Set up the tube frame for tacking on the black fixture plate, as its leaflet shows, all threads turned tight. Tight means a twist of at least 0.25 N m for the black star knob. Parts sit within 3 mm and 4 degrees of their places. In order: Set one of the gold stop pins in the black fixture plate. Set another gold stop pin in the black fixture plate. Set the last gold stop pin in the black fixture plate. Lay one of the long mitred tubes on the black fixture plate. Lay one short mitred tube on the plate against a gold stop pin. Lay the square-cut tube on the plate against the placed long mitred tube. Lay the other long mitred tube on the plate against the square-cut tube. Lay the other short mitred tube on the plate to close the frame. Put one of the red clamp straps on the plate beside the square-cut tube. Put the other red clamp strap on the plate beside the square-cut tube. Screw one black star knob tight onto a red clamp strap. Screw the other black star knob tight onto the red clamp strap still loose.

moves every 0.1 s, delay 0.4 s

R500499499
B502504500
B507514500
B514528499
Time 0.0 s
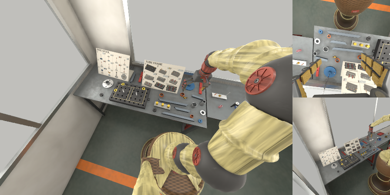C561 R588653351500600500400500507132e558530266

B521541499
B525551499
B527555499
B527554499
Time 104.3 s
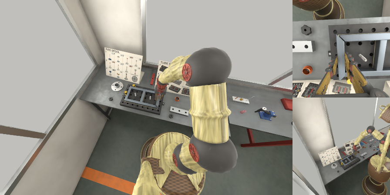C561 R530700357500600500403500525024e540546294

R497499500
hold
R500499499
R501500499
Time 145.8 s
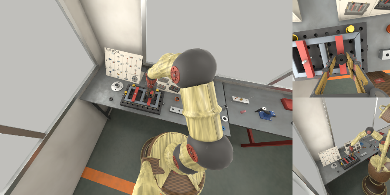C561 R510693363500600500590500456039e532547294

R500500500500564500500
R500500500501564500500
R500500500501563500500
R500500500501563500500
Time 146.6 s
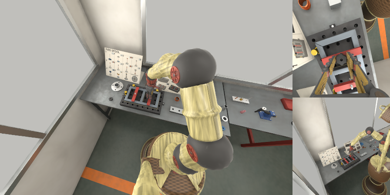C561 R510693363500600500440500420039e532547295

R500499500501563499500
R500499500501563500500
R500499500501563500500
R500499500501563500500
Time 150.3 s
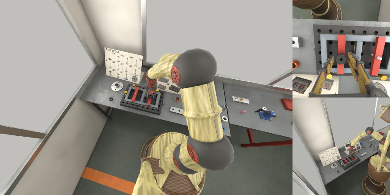C561 R510693362500600500400500507052e532547294

R501498499499437500500
R501498499499436500500
R500498499500436501500
R501499499500437501500
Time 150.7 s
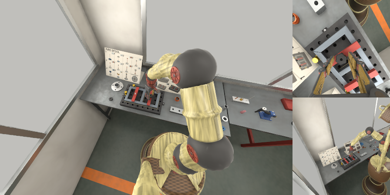C561 R510693362500600500432500427052e532547294

R501498499500437501500
R501498499500437500500
R501498499500437500500
R501499499500437500500
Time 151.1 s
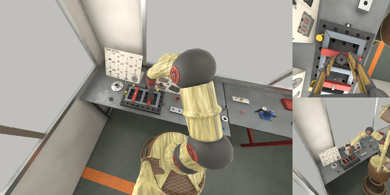C561 R510693362500600500515500401052e532547294

R501498499500440501460
R501498499500461501460
R501498499500484500460
hold
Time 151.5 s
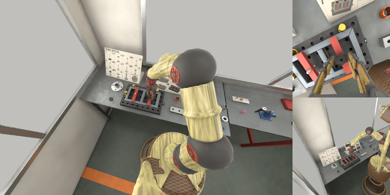C561 R510693362500600500586500449052e532547294

R500499499500500500460
R501498499500500500460
R501498498500500500490
R501498498500501500490
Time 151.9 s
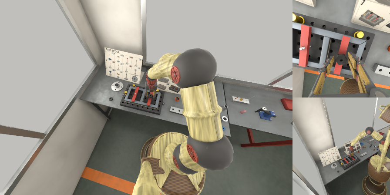C561 R510693363500600500600500503051e532547294

R501498498500501500490
hold
hold
hold
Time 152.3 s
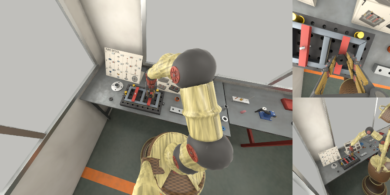C561 R510693362500600500600500504040e532547294

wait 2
R501499498500524500500
R501499498500549500500
R501499498500563500500
R500499498500564500500
R500499498500564500500
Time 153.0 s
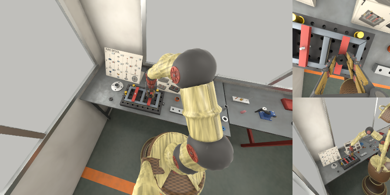C561 R510693362500600500600500501039e532547293

R500499499500564500500
R500499499500564500500
R499499499500564500500
R499499499500564500500
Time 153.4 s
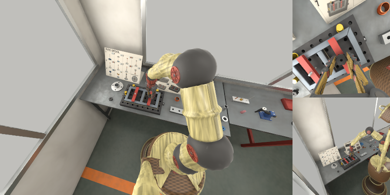C561 R510693362500600500567500426039e532547294

R499499500500564500500
R499499500501564500500
R499499500501564500500
R499499500501564500500
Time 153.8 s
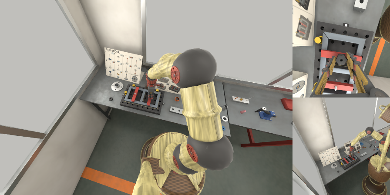C561 R510693362500600500485500401039e532547294

R499499501501564500500
R500499501501564500500
R500498501501563500500
R500498501501563499500
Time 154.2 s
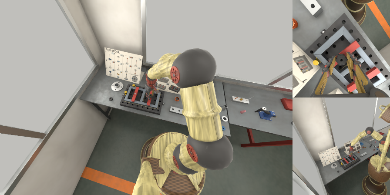C561 R510693362500600500414500449039e532547294

R500498501501564499500
R500498501501564499500
R501498501501564500500
R501498501501564500500
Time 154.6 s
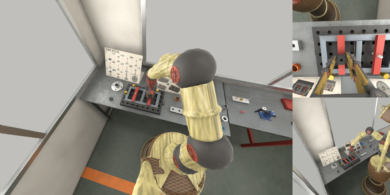C561 R510693362500600500406500534039e532547294

R501498501500564499500
R501498501500564499500
R501498500501564499500
R502498500501564500500
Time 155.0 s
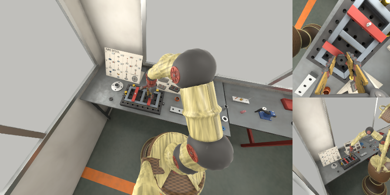C561 R510693362500600500467500594039e532547294

R502498500501560500513
R502498500501539499500
R501498499500516499500
hold
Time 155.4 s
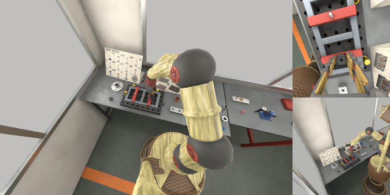C561 R510693362500600500553500585039e532547294

hold
R501498499
hold
hold
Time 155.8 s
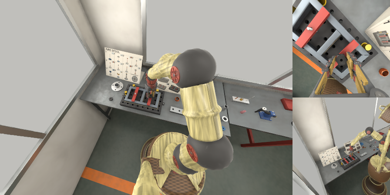C561 R510693362500600499585501552039e532547294

hold
hold
R501499499501488500500
R501499499500475500500
R501498499500468500500
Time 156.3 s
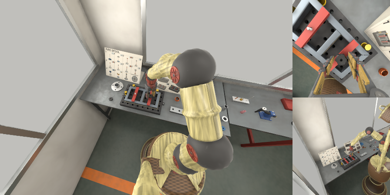C561 R510693362500600500585500553052e532547294

R501498499500466501500
R501498499500456501500
R501498499500445500500
R501498499500438500500
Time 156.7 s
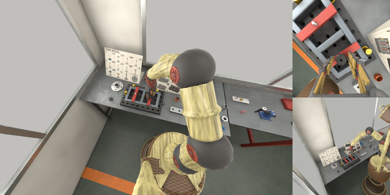C561 R510693362501600500571500570052e532547294

R501498499500437500500
R501498499500437501500
R501498499499437501500
R501499499499437500500
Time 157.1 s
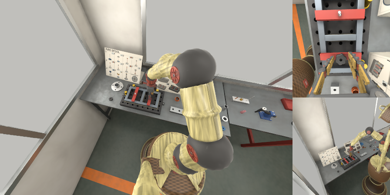C561 R510693363500600500513500599052e532547294

R501499499500437500500
R501499499500437500500
R501498498500437501500
R501498499500437501500
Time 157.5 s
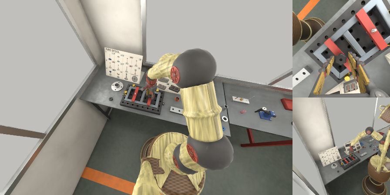C561 R510693363500600500431500573052e532547294

R501498499500437500500
R501498499500436500500
R500498499500436500500
R501498499500437500500
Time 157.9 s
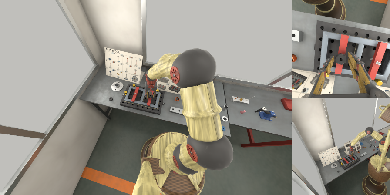C561 R510693362500600500400500493052e532547294

R501499499500437500500
R501499499500437500500
R501498499500437501500
R501498499500437501500
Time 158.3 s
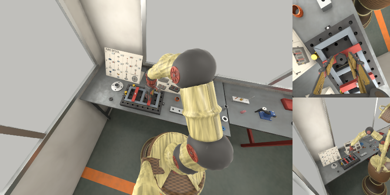C561 R510693362500600500443500418052e532547294

R501498499500437500500
R501499499500437500500
R500498499500437500500
R501498499500437500500
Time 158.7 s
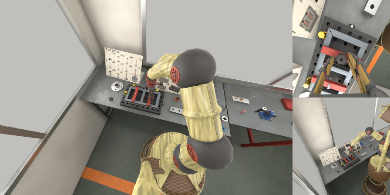C561 R510693362500600500527500404052e532547294

R501498499500440500460
R501498499500461500460
R501498499500484500460
hold
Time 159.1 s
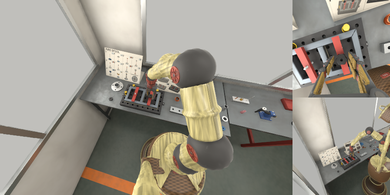C561 R510693362500600500592500460052e532547294

R501499499500500500460
R501499499500500501460
R501499499500500501490
R501499499500501500490
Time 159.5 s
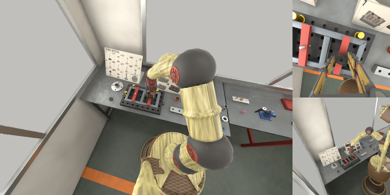C561 R510693362501600500600499506045e532547294

R501499499500501500490
hold
hold
hold
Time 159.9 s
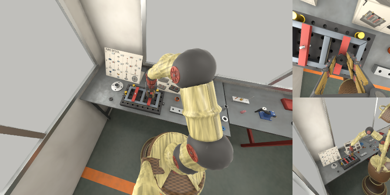C561 R510693363500600500600500506039e532547294

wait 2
R501499499500524500500
R501499499500549500500
R501499499500563500500
R501499499500563500500
R500499499500563500500
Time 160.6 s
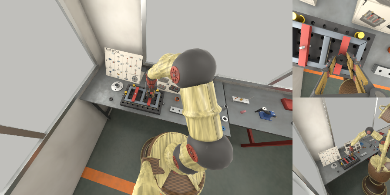C561 R510693363500600500600500503039e532547294

R500499499500563499500
R500499499500564499500
R500499499500564500500
R499499499500564500500
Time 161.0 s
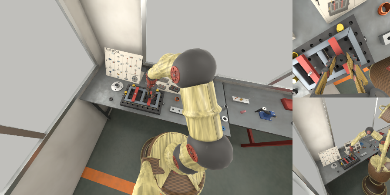C561 R510693363500600500568500427039e532547294

R499499500501563500500
R499499500501563500500
R499499500501563500500
R500499500501564500500
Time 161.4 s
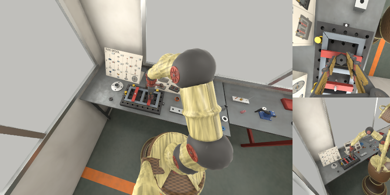C561 R510693362500600500485500401039e532547294

R500499500501564500500
R500499501501564500500
R500499501501563500500
R500499501501563499500
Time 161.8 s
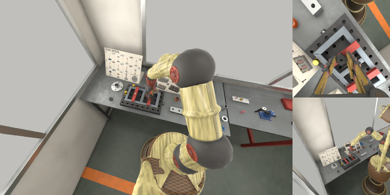C561 R510693362500600499414500449039e531548295

R500499501501563499500
R500499501501564499500
R501498501501564499500
R501498501501563499500
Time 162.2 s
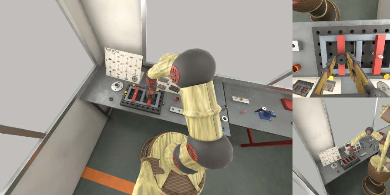C561 R510693362500600499406500535039e532548295

R501498501501563499500
R501498500501564500500
R501498500501564500500
R501498500501563499500
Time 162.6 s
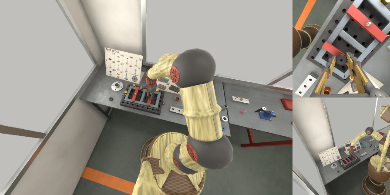C561 R510693362500600500468500595039e532548295

R501498500501559499513
R501498500501539499500
hold
hold
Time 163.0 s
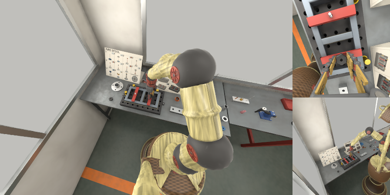C561 R510693362500600500554500584039e532548294

hold
R501499498500500500500
hold
hold
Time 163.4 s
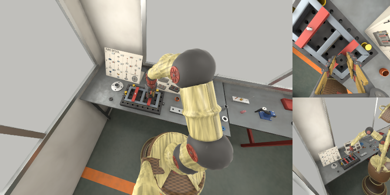C561 R510693363500600500585500552042e532548294

hold
R501498499
hold
hold
R501498498
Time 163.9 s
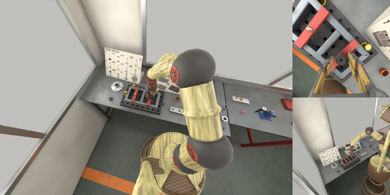C561 R510693362500600500585500552052e532548294

hold
R501498499
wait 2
R501498499500475500500
R501498498500450500500
R501498498500438500500
